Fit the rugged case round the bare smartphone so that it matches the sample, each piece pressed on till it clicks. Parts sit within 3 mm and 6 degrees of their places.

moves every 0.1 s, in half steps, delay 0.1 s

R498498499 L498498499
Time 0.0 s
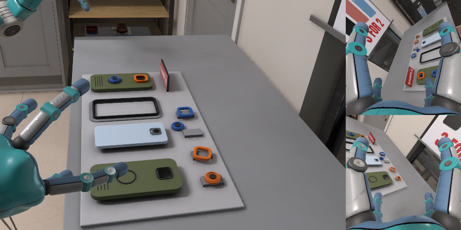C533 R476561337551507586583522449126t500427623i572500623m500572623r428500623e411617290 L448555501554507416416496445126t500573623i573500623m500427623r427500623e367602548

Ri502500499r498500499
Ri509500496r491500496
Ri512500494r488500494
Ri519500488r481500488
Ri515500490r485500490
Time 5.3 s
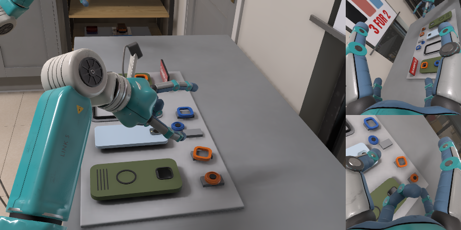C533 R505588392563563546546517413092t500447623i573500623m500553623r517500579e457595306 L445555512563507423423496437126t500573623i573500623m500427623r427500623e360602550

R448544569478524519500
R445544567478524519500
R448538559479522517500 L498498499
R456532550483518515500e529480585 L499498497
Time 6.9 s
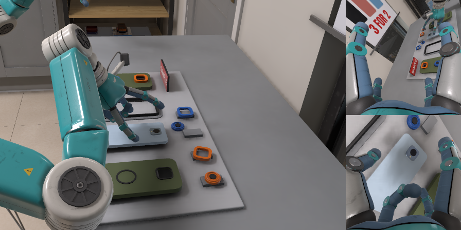C533 R486608413554584511520500402092t500447623i573500623m500553623r517500579e474591342 L445555512563507423423496437126t500573623i573500623m500427623r427500623e360602550

R493532500
R497522498
R498512499
hold
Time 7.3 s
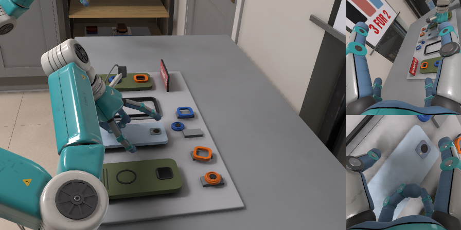C533 R485615412554584511520500402092t500447623i573500623m500553623r517500579e471597341 L445555512563507423423496437126t500573623i573500623m500427623r427500623e360602550

hold
hold
Rt500510500m500492500
hold
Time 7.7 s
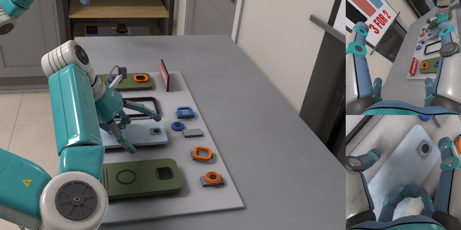C533 R485615413554584511520500402092t500447623i573500623m500553623r517500579e471598341 L445555512563507423423496437126t500573623i573500623m500427623r427500623e360602550

Rm500492500
Rm500492500
Rm500493500
Rm500493500
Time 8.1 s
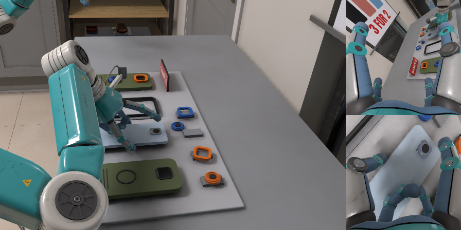C533 R485615413554584511520500402073t500457623i573500623m500543623r517500579e471597341 L445555512563507423423496437126t500573623i573500623m500427623r427500623e360602550

Rm500493499
Rm500492499
Rt500503501
Rt500504501
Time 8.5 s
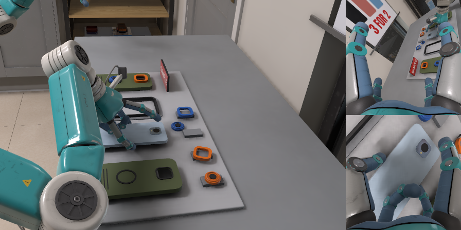C533 R485615413554584511520500402071t500455623i573500623m500540623r517500579e471597341 L445555512563507423423496437126t500573623i573500623m500427623r427500623e360602550

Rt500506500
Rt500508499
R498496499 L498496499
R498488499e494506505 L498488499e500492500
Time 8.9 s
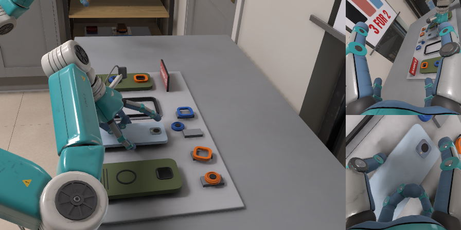C533 R485615413554584511520500402070t500456624i573500623m500540623r517500579e471597341 L445555512563507423423496437126t500573623i573500623m500427623r427500623e360602550

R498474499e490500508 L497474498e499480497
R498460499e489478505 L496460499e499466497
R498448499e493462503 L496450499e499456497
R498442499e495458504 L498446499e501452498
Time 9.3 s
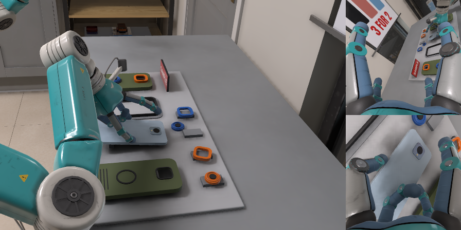C533 R485609413554584511520500402063t500461623i573500623m500537623r517500579e470596342 L445549512563506423423496437126t500573623i573500623m500427623r427500623e360598550

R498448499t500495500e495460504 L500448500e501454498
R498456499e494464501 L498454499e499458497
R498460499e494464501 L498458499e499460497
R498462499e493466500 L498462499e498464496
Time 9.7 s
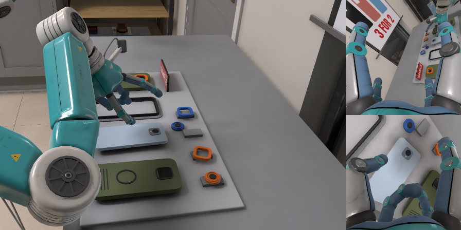C533 R485598413554584511520500402063t500458623i573500623m500534622r517500579e469587343 L445539511563506422423496437126t500573623i573500623m500427623r427500623e361588550

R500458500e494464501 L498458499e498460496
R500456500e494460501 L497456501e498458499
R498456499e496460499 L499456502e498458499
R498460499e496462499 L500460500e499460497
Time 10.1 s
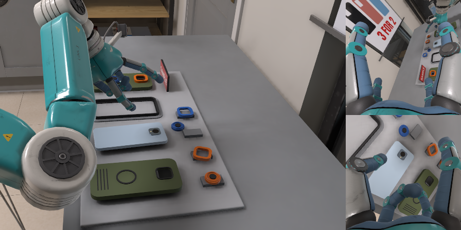C533 R486590413554584511520500402064t500457623i573500623m500534622r517500579e468579343 L445530512563507422423496437126t500573623i573500623m500427623r427500623e361579549

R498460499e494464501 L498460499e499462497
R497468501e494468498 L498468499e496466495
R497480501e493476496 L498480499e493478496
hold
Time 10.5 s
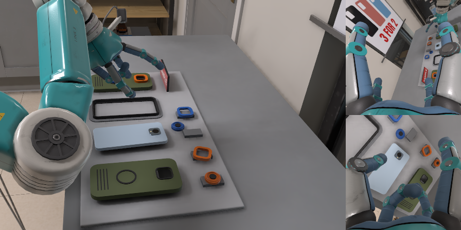C533 R485583413554584511520500402064t500457623i573500623m500534622r517500579e467571343 L445523512563507422423496437126t500573623i573500623m500427623r427500623e360571549

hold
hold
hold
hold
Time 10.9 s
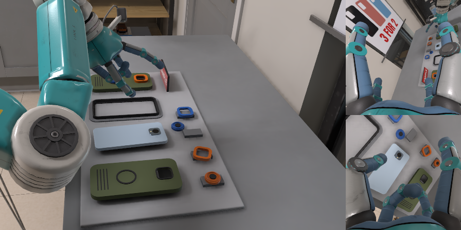C533 R485583413554584511520500402064t500457623i573500623m500534622r517500579e466570343 L445523512563506423423496437126t500573623i573500623m500427623r427500623e360570548

Rt500490500m500508501
hold
Rm500508501
Rm500508500
Rm500508500
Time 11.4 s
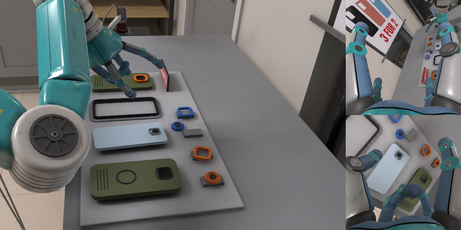C533 R485583413554584511520500402079t500448623i573500623m500541623r517500579e466570343 L445523512563506423423496437126t500573623i573500623m500427623r427500623e360570548

Rm500508500
Rm500507499
hold
Rm500503500
